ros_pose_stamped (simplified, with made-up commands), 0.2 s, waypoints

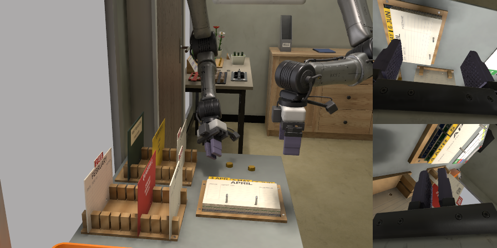R 257 -128 86, 79 12 -60, 36 71 61, 13. L 472 69 216, 0 0 -100, 100 -3 0, 94. Camera 1449 -102 593, -94 -9 -32, -10 100 0
right_pose: {position: {x: 0.2567, y: -0.1282, z: 0.0861}, orientation: {x: 0.314, y: 0.838, z: 0.216, w: 0.390}}
right_gripper: {position: 0.0131}
left_pose: {position: {x: 0.4718, y: 0.0689, z: 0.2162}, orientation: {x: -0.716, y: -0.698, z: 0.002, w: 0.001}}
left_gripper: {position: 0.0940}

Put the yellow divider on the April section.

right_pose: {position: {x: 0.2624, y: -0.1400, z: 0.1050}, orientation: {x: 0.267, y: 0.877, z: 0.165, w: 0.365}}
left_pose: {position: {x: 0.4717, y: 0.0687, z: 0.2162}, orientation: {x: -0.716, y: -0.698, z: 0.002, w: 0.001}}
